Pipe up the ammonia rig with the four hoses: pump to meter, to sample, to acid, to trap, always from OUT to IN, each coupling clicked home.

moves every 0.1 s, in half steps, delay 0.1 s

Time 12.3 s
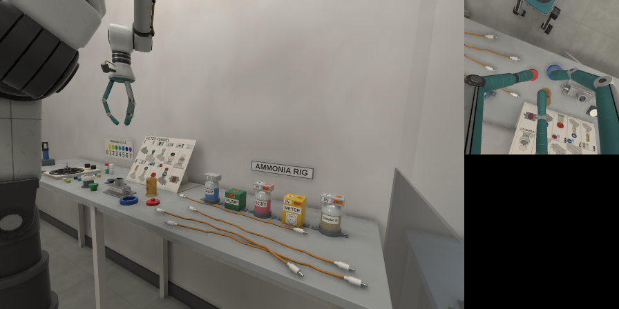C508 R401500451500600500423500564029t500479700i518511700m482511700e447392382

Re501476512
R496498499
R496496499e502490506
hold
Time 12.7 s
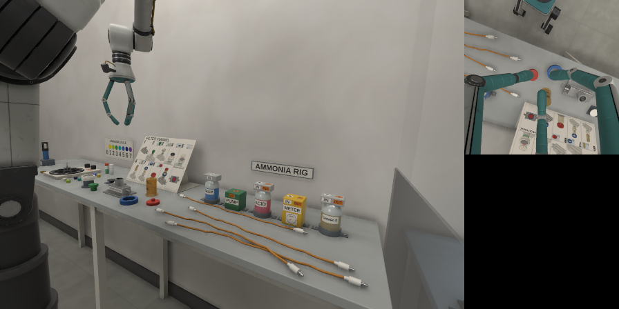C508 R401500451500600500423500564029t500479700i518511700m482511700e446389383

hold
hold
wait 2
R492498500499500502500
R481498499498502509500
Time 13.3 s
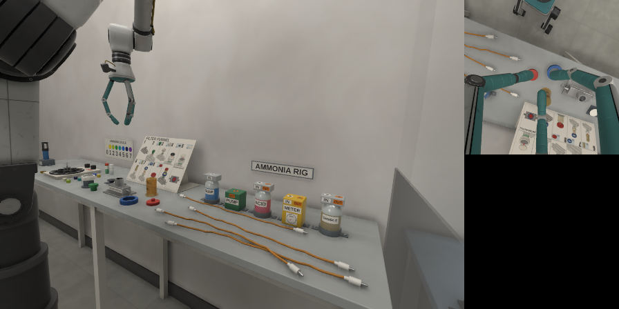C508 R401499451500600500423500564029t500479700i518511700m482511700e447388384

R468498498499502517500
R454496498499504527500e538516504
R441490498498506538500e549522505
R429482499496510547500e562530506
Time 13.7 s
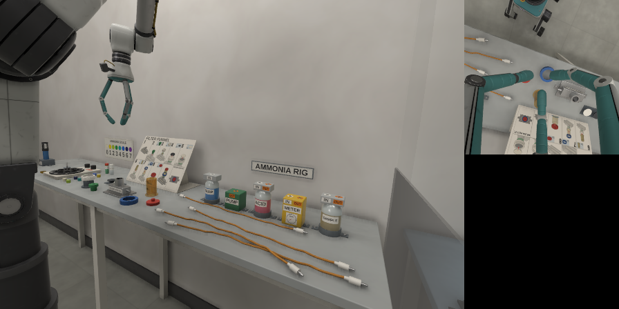C508 R396499451491600499424494565029t500479700i518511700m482511700e450390385

R422472503495514555500e575540508
R420462510494518562500e587552507
R422448519495524570500e597562506
R434434531494530574500e604574502
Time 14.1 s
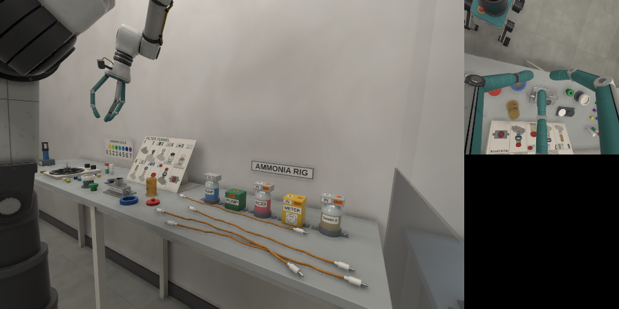C508 R382495451462592498434474571029t500479700i518511700m482511700e461395386

R452422544493536579500e612586498
R475414559491544579500e614598491
R504414574487550580500e616610484
R537422587481558580500e614620477
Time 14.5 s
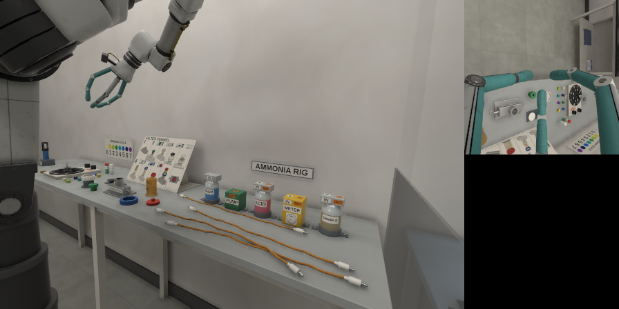C508 R370481458426567507466454582029t500479700i518511700m482511700e479408385

R575442598476564577500e612632469
R609470602469570575500e608640455
R642508600461574569500e600646443
R666554589452576565500e591654431
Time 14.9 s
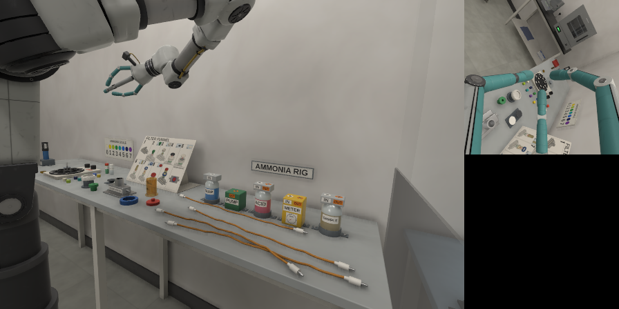C508 R380467476410530531519463591029t500479700i518511700m482511700e497428381

R679600569442574560500e581654417
R686648542434572554500e569652404
R685686509424568548500e555644393
R685718469417564544500e542634374
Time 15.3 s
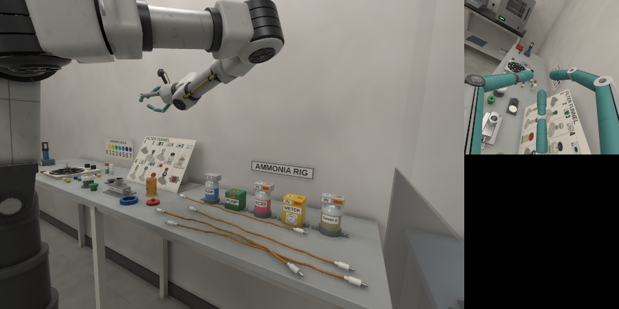C508 R411480492423514562563507577029t500479700i518511700m482511700e511454368

R682732429414560541500e533618356
R677720397417556536500e521594343
R669698368419550531500e509564340
R666680344423546528500e501540334
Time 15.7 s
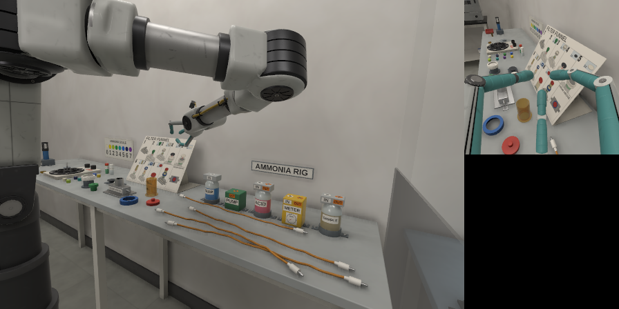C508 R445516486443530577577552537029t500479700i518511700m482511700e517474346

R653622348437540520500e492512353
R641588351445536517500e486498359
R625564351450530516500e480488369
R608544350457526516500e474484376
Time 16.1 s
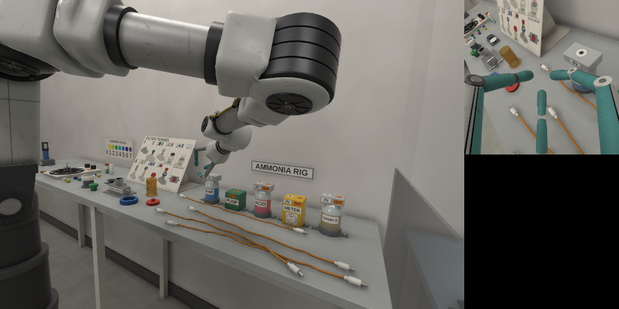C508 R474545458456553572571570492029t500479700i518511700m482511700e517479319

R590530353461522517500
R573518359466520518500
R557508368469516517500
R541500379473514516500
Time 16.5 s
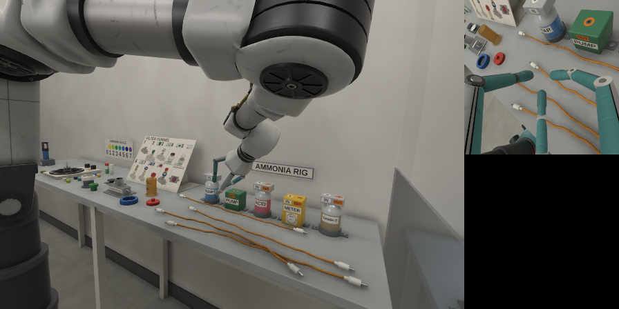C508 R492553432460565564560572465029t500479700i518511700m482511700e512476299

R530496390477512515500
R519492405481510514500
R513490422487506512500
R508488438489504511500
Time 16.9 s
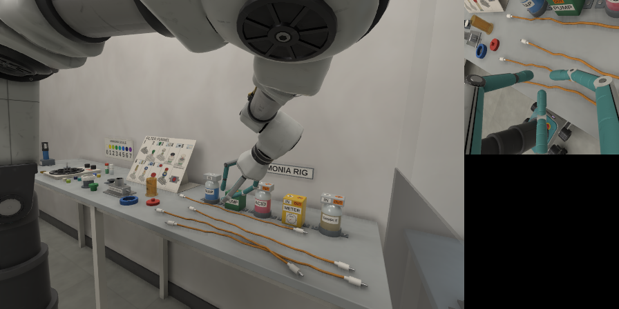C508 R498553412458570558550571450029t500479700i518511700m482511700e506472286

R505490451492504508500
R501492466
R499494482497502503500
hold
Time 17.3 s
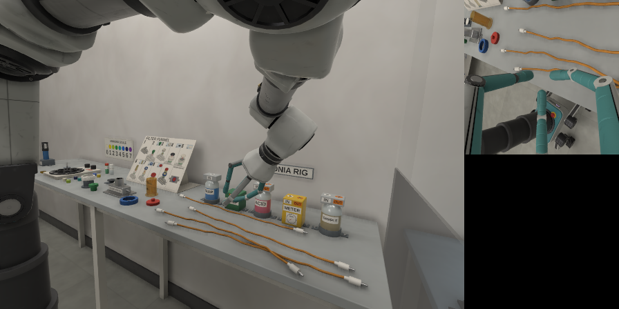C508 R500552402456570556545571445029t500479700i518511700m482511700e503469280

hold
hold
hold
R492488515499492498500
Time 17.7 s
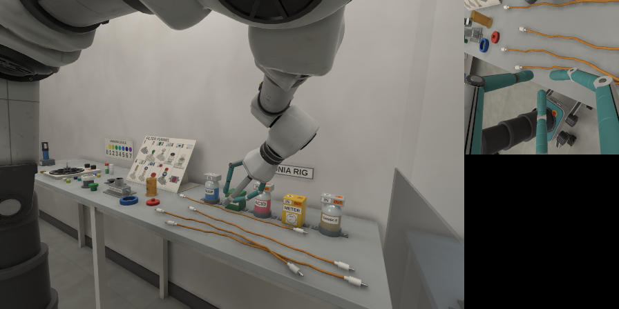C508 R500551401456570555544571445029t500479700i518511700m482511700e503469280

R484478533499484498500
R472480564499478498500
R462490587500478500500
R449504608500478500500e545544604
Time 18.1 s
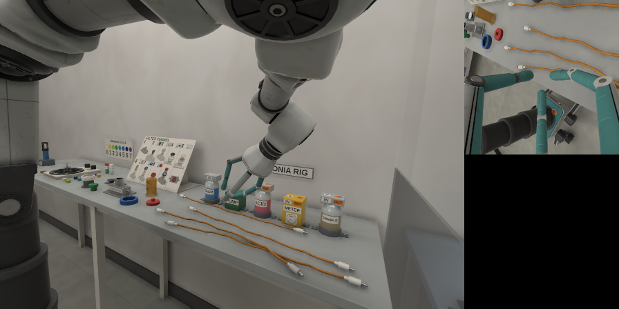C508 R498549406452571552548571448029t500479700i518511700m482511700e506470284

R442514620500480500500e543550617
R439526625500482500500e538548622
R439536625500482500500
R441544622500482500500
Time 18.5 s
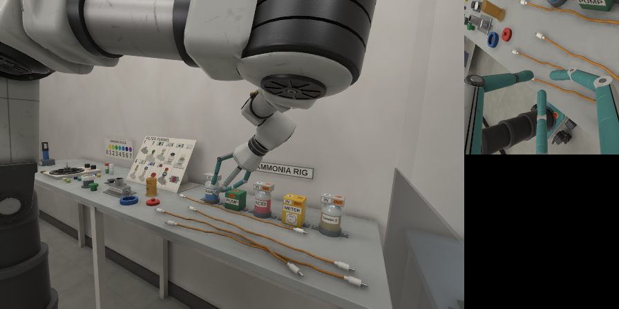C508 R489551425446571545554571454029t500479700i518511700m482511700e513478304

R440552619502482499500
R440562612502482499500
R443572603502482499500
R452574582502484499500
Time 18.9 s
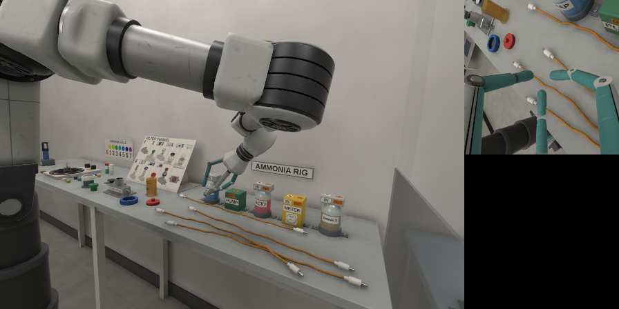C508 R477562447440570538559571462029t500479700i518511700m482511700e516489334

R463570560502486499500
R474558534e484534556
R484544519502496499500e488522532
R491526507
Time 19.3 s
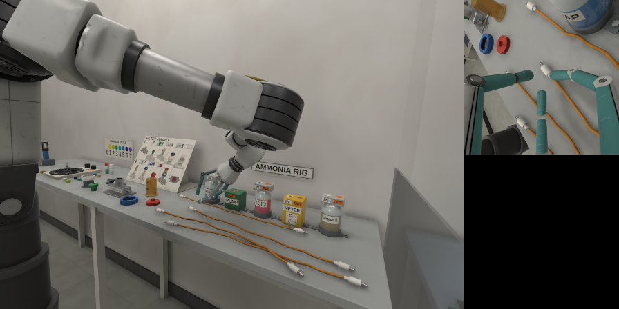C508 R472573457437570533562572467029t500479700i518511700m482511700e513495345

R494510502
hold
hold
hold
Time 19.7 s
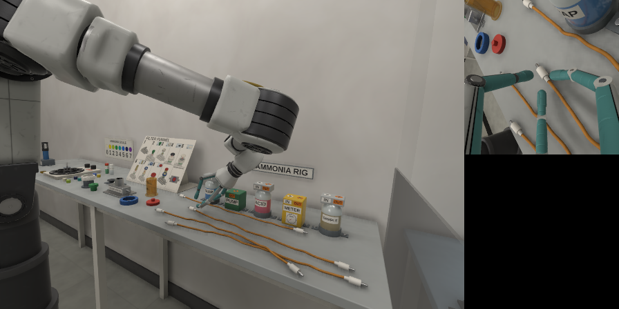C508 R471576458437570534562572468029t500479700i518511700m482511700e513496346

R488506503
R479516506
R469528507
R471534506500502500500
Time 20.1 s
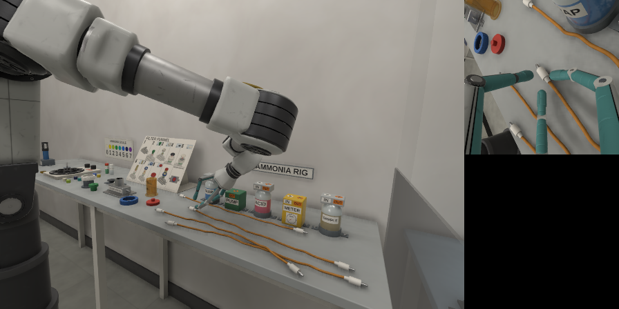C508 R469578459437570534562572468029t500479700i518511700m482511700e512497347

R476532504
R486526502
R492518502
R494512502500500500500
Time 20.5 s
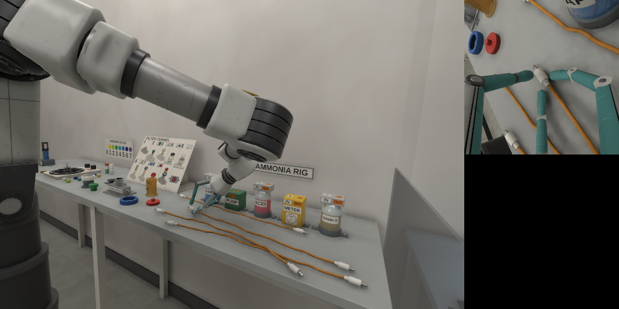C508 R466583459437570534561572467028t500479700i518510699m482510699e511500348

R496508499
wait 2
Ri502504501m499505501
Ri502505501
Rt500503500i490497501m510497501
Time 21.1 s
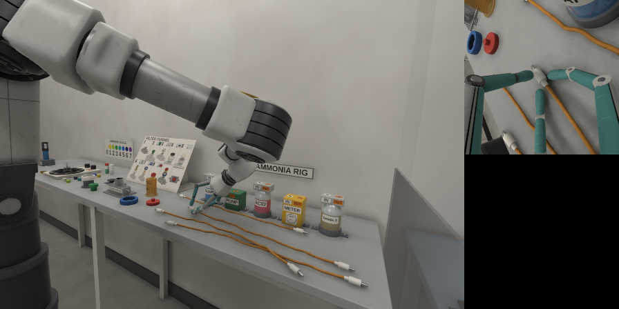C508 R466584460437569534561572467026t500479700i517507699m483507699e511501349

Ri481492493m519492493
Ri483493493m517493493
R496500501i492497496m511498495
Rt500501500i493500498m511502497
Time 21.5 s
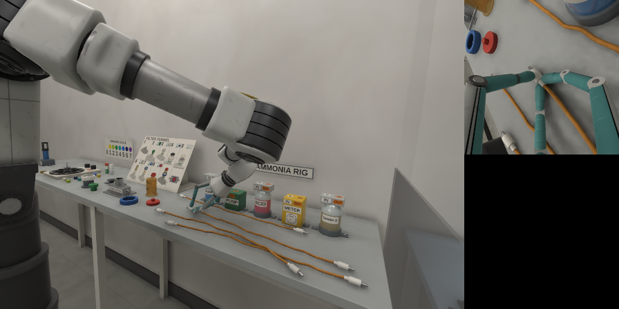C508 R465585459437569534561572467011t500482700i508502696m492502696e510501349

Rt500502500
hold
hold
hold
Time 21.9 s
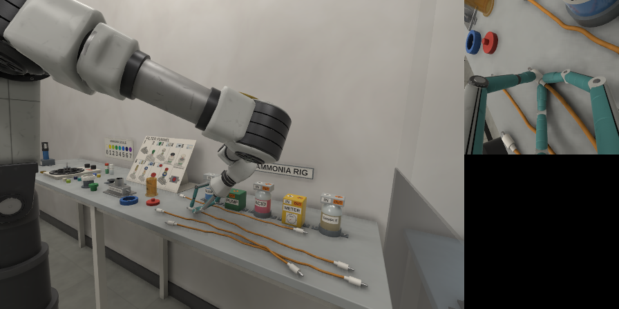C508 R465585460437569534561572467011t500483700i510503697m493505696e510501349

hold
R498478501
R500458500501500498500
R502436501507496488500
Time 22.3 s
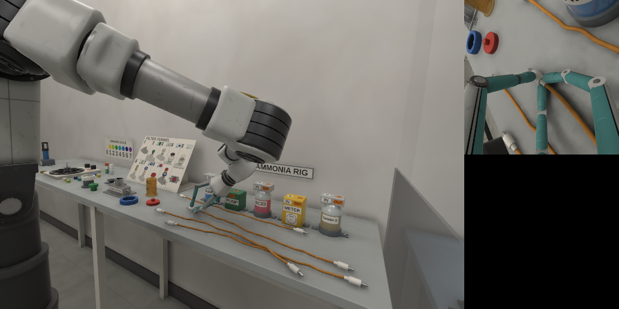C508 R466582460437570534561572467011t500483700i510503697m493505696e511500348

R502430499513492473500e521450480
R504424501518486462500
R507424502522482452500
R514424504523480448500
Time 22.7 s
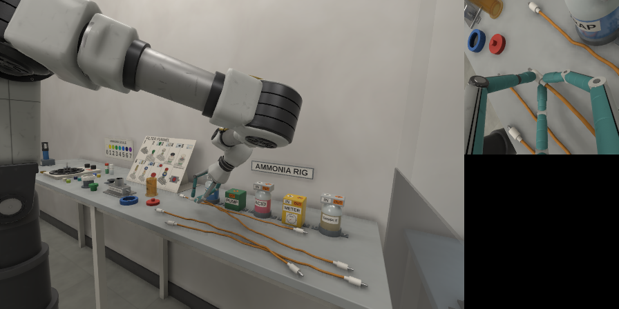C508 R467572460446576537573563476011t500483700i510503697m493505696e514493346

R516428506522478446500
R521432507520478445500
R523440508516478444500
R527444509513476442500
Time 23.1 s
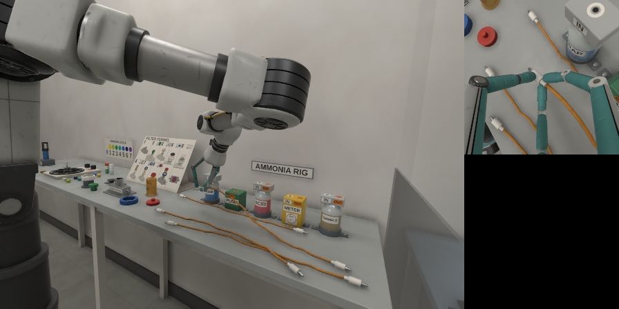C508 R473560461471586542594535495011t500483700i510504697m493505697e517484343

R528450511509476443500e504464515
R530454512507474442500e503462520
R532460512505474443500
R534466511502474441500
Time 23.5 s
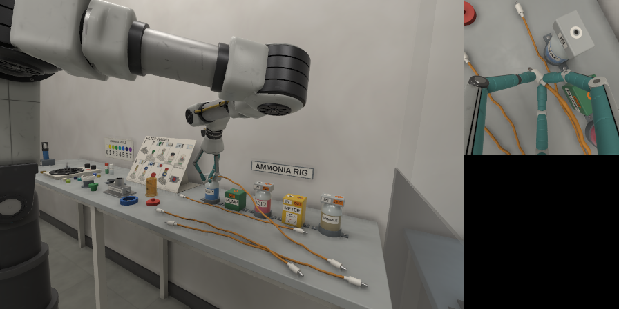C508 R480553463491590544599505509011t500483700i509504697m493505697e517479346

R535472513498476442500
R535476513495476443500
R535482515492476442500
R535488515490476443500e491480544
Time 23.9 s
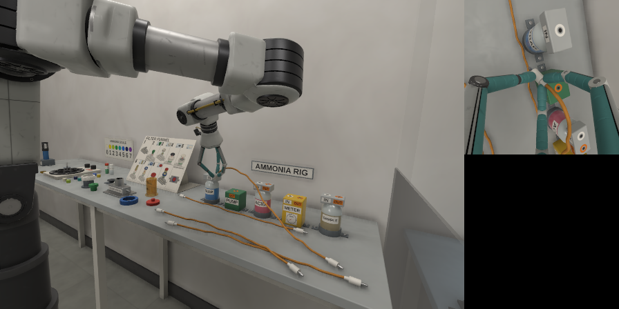C508 R488549465515589543593472524011t500483700i509504697m493505697e516475352

R535496515488476441500e490480546
R536500517484476442500
R533508516480478443500
R531514516478480444500
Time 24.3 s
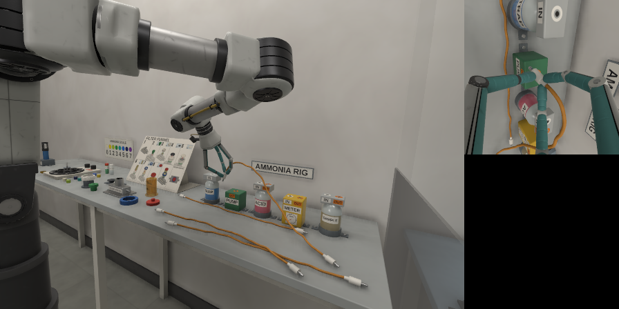C508 R496548468539583541574446540011t500483700i509504697m493505697e514472361

R530520517477480446500
R525522516479484454500e476500556
R522524513482488464500e478502548
R520526511489494476500e484506533
